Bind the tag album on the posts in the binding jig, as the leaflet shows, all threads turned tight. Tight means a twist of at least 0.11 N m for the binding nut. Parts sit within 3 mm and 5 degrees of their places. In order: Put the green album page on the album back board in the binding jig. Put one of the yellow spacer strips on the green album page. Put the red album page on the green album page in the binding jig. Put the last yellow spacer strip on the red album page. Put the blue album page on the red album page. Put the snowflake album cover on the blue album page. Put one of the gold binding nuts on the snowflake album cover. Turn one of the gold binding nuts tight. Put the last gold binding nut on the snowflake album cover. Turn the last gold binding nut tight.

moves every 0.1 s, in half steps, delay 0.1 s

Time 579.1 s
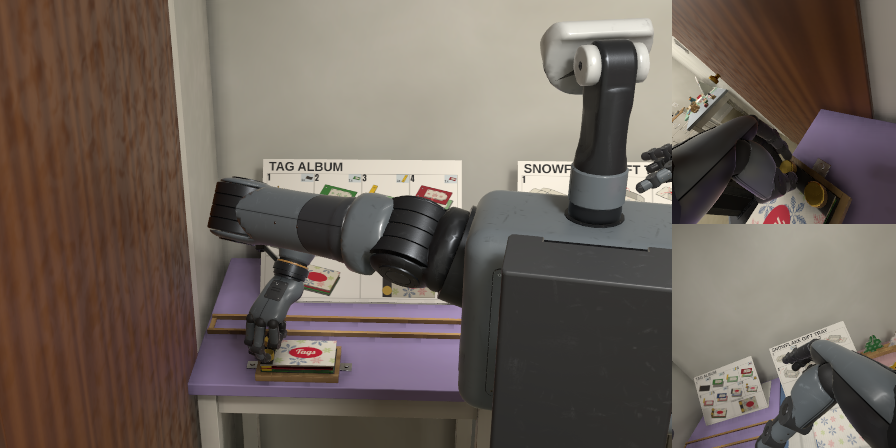C524 R626642607420551533539501592096t517487622i529606623m506607625r482607621e687680512 L467733621499600500566501575017t518469623i525436624m506435624r487460561e464637569

L503502499500610500500
L502500497500610500500r500499497
L502500497498610499500
L501502496498610499500
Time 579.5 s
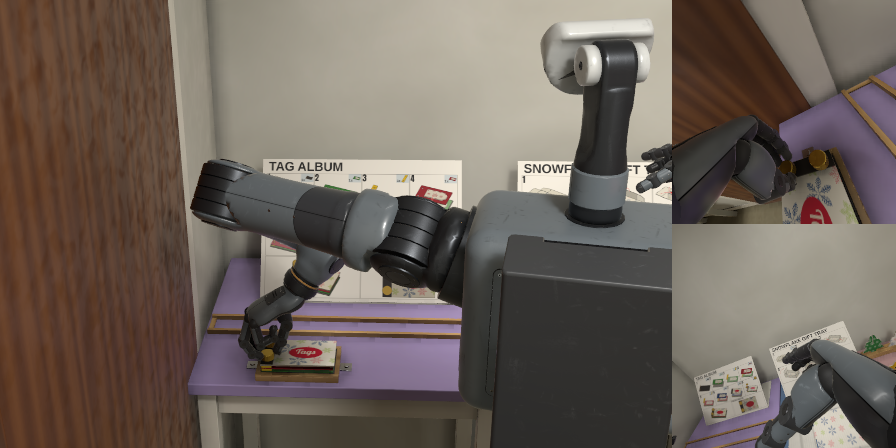C524 R626642607420551533539501592096t517487622i529606623m506607625r482607621e687680512 L468733621499600500600501502017t517469623i525436624m506435624r487459558e459627561

L499502497500610500500
L499502494500612500500r500499499
L499502494499606497500
L498502496499584497500
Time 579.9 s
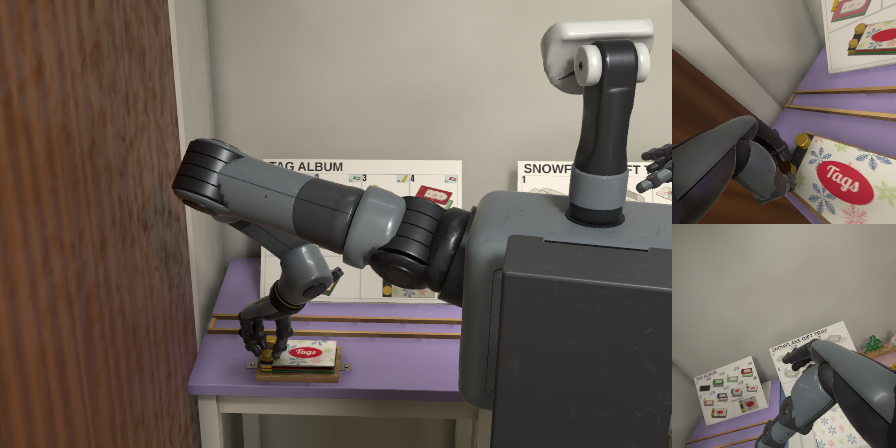C524 R626642607420551533539501592096t517487622i529606623m506607625r482607621e687680512 L468733620499600499569499427017t517469622i525436624m506435624r487458557e457616551

L498502496501562498500
L497502498501532498500
hold
L498502499500500500500
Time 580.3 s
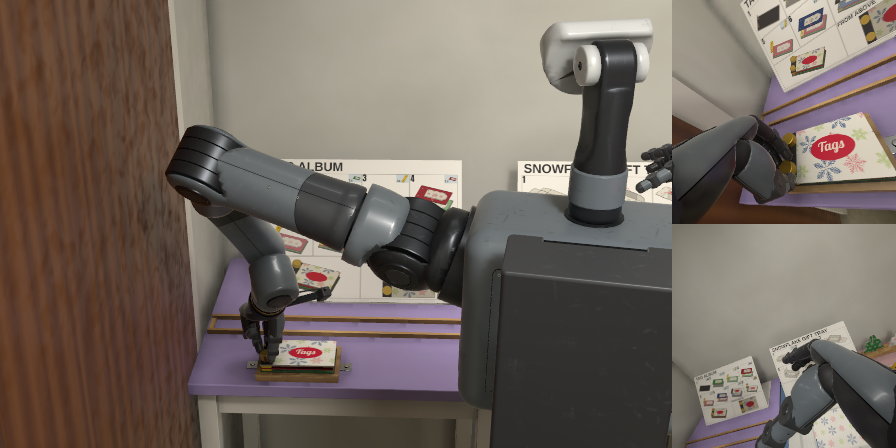C524 R626642607420551533539501592096t517487622i529606623m506607625r482607621e687680512 L468733620500600499536499407017t517469622i525436624m506435624r486458556e457614548

hold
L498502499
L498502499500496500500t501494499i500503499m500503499
L498500499500484500500t500498500i500501500m500501500
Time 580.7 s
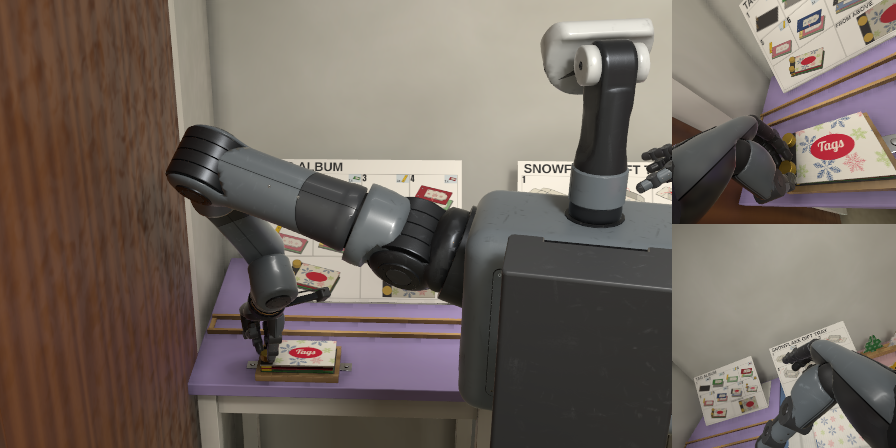C524 R626642607421551533539501592096t517487622i529606623m506607625r482607621e687680512 L468733620500600499537499407017t517469622i525436624m506435624r486458556e457614548

L498498499500468500500t500501500i500499500m500499500
L499498502500444500500t500501500i500499500m500499500
L501496503500422500500t500502500i500498500m500498500
L501496503500404500500t500502500i500498500m500498500
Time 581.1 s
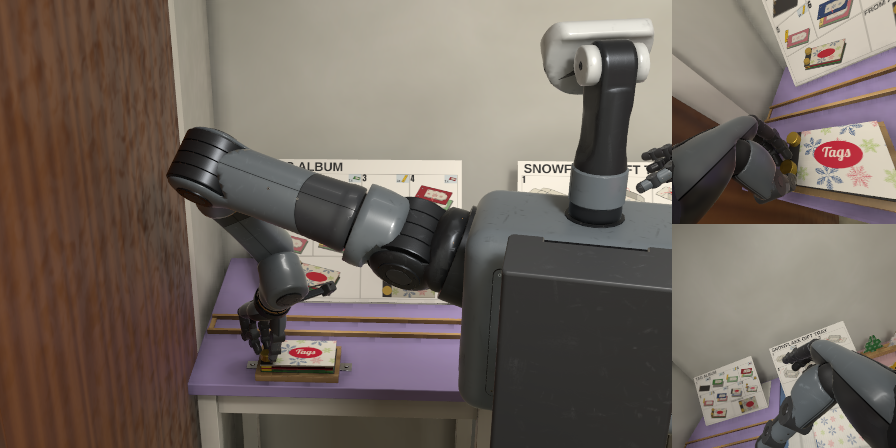C524 R626642607421551533539501592096t517487622i529606623m506607625r482607621e687680512 L468733620500600499564499423021t517471623i525434624m506434624r486458556e457617551

L499498504499394502500t500502500m500498500
L501498506499390502500t500502500r500500501e515550556
L502498504500388500500t500502500i500499500m500499500r500501504
L502496504502390501500t500503500i500498500m500499500r500502506
